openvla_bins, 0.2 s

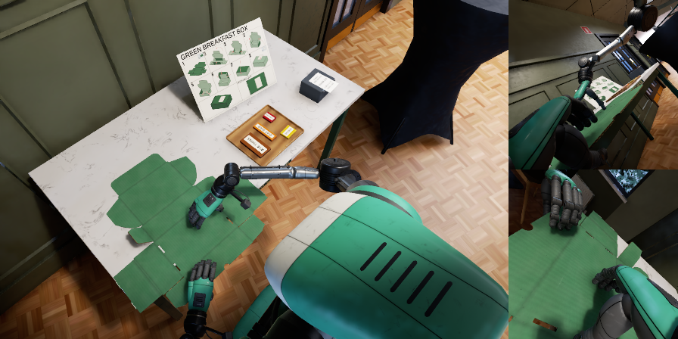R -162 174 1147, -10 48 87, -77 52 -37, 86, tips 15 -5 124, 21 97 125, 4 96 125, -13 98 122, -28 98 105. L -141 341 1056, 7 -29 95, -11 95 30, 45, tips 15 -17 124, 21 -77 125, 4 -77 125, -12 -77 122, -28 -79 109. Base. Camera 1864, 3 -53 -85

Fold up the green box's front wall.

128 128 128 128 128 128 222 128 128 128 128 128 128 128 128 128 128 128 128 128 128 128 128 125 123 128 128 128 119 128 128 128 128 128 128 128 128 128 128 128 128 128 128 128 128 128 128
